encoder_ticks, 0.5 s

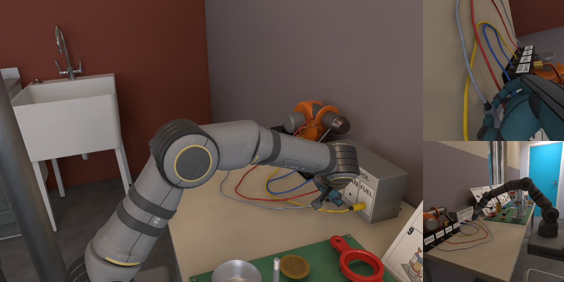R joints -11 31 -6 82 53 49 -124, 596 155 32, 47 -1 -88, 0 100 -1, 5, tips 15 26 90, 16 49 91, 6 38 52. Torso joints 387. Base. Camera 157 -401 509, 22 88 -42, 96 -26 -6
1926,2398,1979,2986,2646,2600,641,5,15,26,90,16,49,91,6,38,52,387,0,0,2048

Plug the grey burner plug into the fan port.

1930,2424,1981,2951,2649,2605,646,0,16,34,87,17,42,87,6,38,52,387,0,0,2048
